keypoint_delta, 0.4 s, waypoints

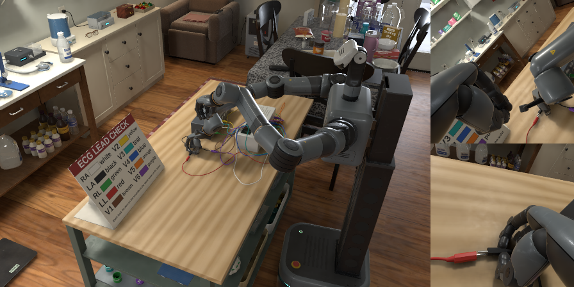R -120 1130 1545, -18 95 -26, -61 10 79, 0, tips 15 35 107, 25 54 109, 6 45 63, -14 43 56. L -38 836 1413, -12 98 15, 65 19 -74, 0, tips 15 -40 122, 24 -49 125, 6 -51 125, -13 -51 121. Base. Camera 1129, 0 57 82, 100 0 0

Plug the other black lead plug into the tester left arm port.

R501483501498501500498500500t505516492i499485490m500500500r500500500 L500500500t501498500i500497500m500500499r500500500 B500500500
